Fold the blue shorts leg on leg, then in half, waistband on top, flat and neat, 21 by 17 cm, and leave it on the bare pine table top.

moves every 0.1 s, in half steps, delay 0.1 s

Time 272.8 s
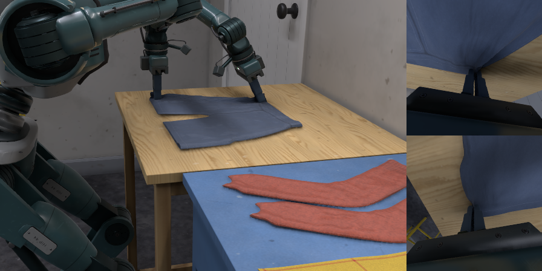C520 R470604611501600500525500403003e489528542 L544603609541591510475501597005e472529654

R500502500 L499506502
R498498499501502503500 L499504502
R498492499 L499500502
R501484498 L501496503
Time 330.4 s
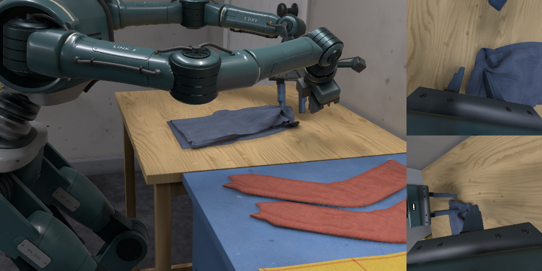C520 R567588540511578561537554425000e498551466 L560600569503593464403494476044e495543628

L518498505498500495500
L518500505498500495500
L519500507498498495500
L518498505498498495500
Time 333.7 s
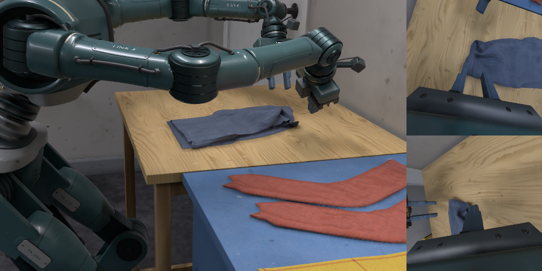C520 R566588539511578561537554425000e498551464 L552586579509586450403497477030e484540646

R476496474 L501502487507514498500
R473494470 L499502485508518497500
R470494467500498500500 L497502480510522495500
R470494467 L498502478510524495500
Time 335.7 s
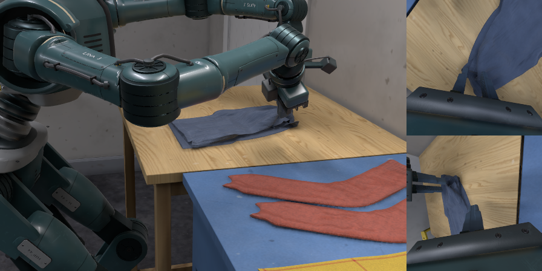C520 R545584516510578562538554425000e483551435 L552588555497599489425505566030e499534611

L502500479510522495500
L501500481508520495500
L501500487508516497500
L500500489505512498500
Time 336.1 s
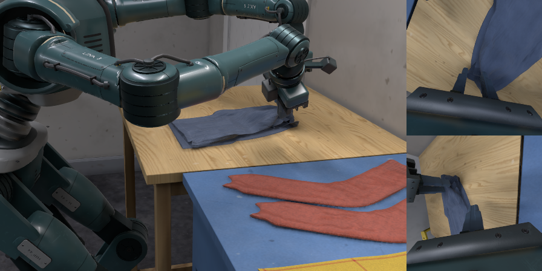C520 R545584516510578561538554425000e483551435 L552589551499600497436502577030e499533605

L501500492503508499500
L501500496503504499500
hold
L500500500
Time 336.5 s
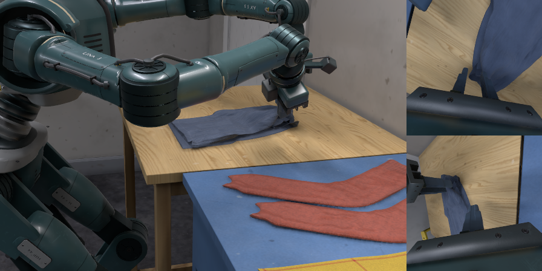C520 R545584516510578561538554425000e483551435 L552589550500600500441500580030e499533603

hold
hold
L501506498
L501512498500502500500
L501520496
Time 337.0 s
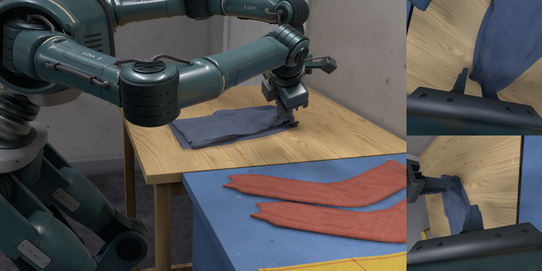C520 R545584516510578562538554425000e483551435 L552589550500600500441500580030e499533603

L501526496
L500528496
L499526497
L501520498
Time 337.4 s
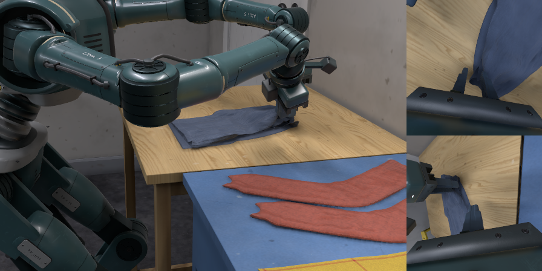C520 R545584516510578561538554425000e483551435 L552595549500600500441500581030e500536602

L500514500
L497512501
L496510505
L494506510
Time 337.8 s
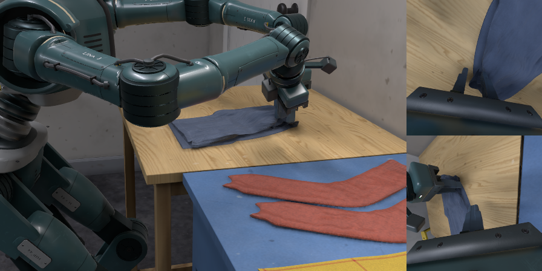C520 R545584516510578562538554425000e483551435 L552598549500600500441500581030e500538603

L493504512
L493504512
L492504510
L492506510
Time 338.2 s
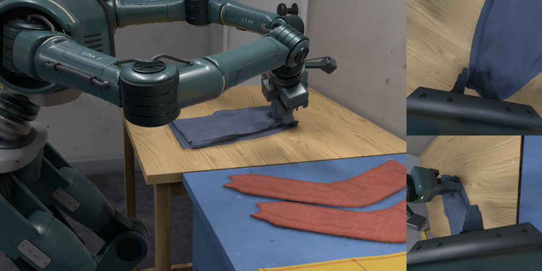C520 R545584516510578562538554425000e483551435 L550599552500600500441500581030e500538606

L495506509
L496506505
L497506501
L499508502
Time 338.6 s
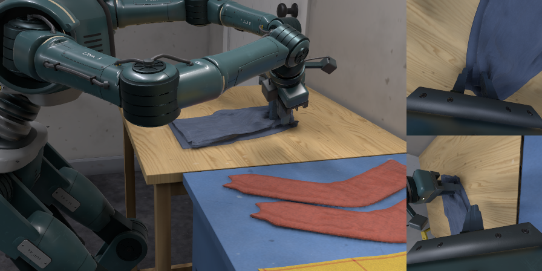C520 R545584516510578562538554425000e483551435 L549600553500600500441500581030e500538608

L499510502
L500508500
L500506500
hold
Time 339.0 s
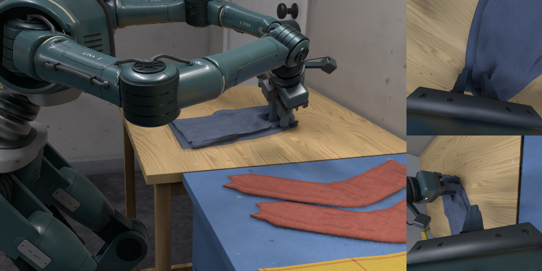C520 R545584516510578562538554425000e483551435 L549602553500600500441500581030e500539608

hold
hold
L500502500500500500492
hold
L500502500500500500492
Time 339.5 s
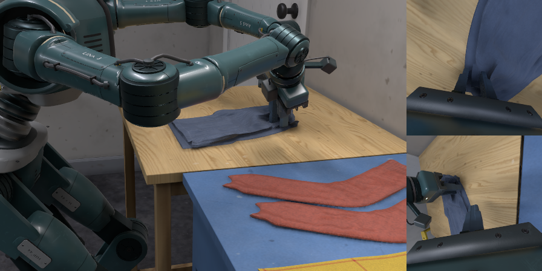C520 R545584516510578562538554425000e483551435 L549602553500600500441500581022e500539608

L501500498498500499492
L501500498498500499492
L502502501500500500494
L500502500500500500496
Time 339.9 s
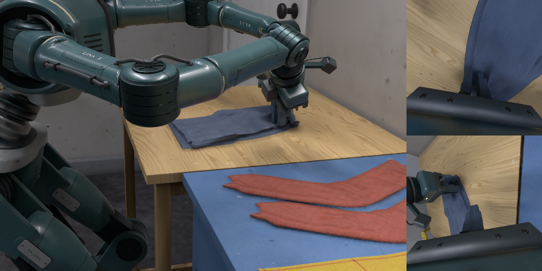C520 R545584516510578562538554425000e483551435 L549602553500600500441500581006e500539608

L500502500500500500497
hold
hold
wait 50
L500494500500496500532
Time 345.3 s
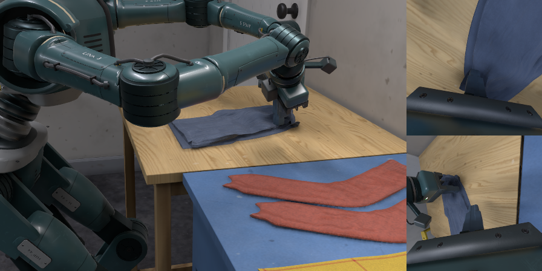C520 R545584516510578562538554425000e483551435 L549602553500600500441500581000e500539608

L500486500499490502500
L503474499499482502500e500482494
L503468499500476500500e496476499
L502470501500472500500
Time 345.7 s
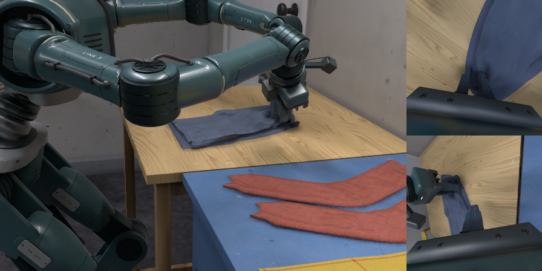C520 R545584516510578562538554425000e483551435 L549597553500600500432500573028e499536608

L501480503500468500500
L504486501500464500500
L502492501500464500500
L504494501500466500500
